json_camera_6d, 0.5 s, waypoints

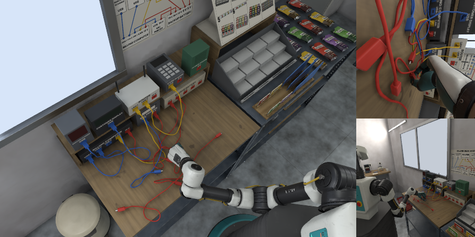R 12 154 1214, 26 -19 95, -91 -38 18, 0, tips 15 36 124, 16 58 126, 7 44 71, -10 40 62, -21 39 56. Base. Camera 1967, 5 -50 -86
{"arm": {"position": [0.012, 0.154, 1.214], "rotation": [-0.326, 0.906, 0.271, -0.908, -0.379, 0.177], "gripper": 0.000, "thumb": [0.015, 0.036, 0.124], "index": [0.016, 0.058, 0.126], "middle": [0.007, 0.044, 0.071], "ring": [-0.010, 0.040, 0.062], "little": [-0.021, 0.039, 0.056]}, "base": [0.000, 0.000, 0.000]}

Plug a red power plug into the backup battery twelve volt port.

{"arm": {"position": [0.013, 0.145, 1.200], "rotation": [-0.317, 0.908, 0.273, -0.913, -0.371, 0.173], "gripper": 0.001, "thumb": [0.017, 0.056, 0.117], "index": [0.020, 0.036, 0.117], "middle": [0.007, 0.044, 0.065], "ring": [-0.010, 0.040, 0.057], "little": [-0.021, 0.040, 0.052]}, "base": [0.000, 0.000, 0.000]}
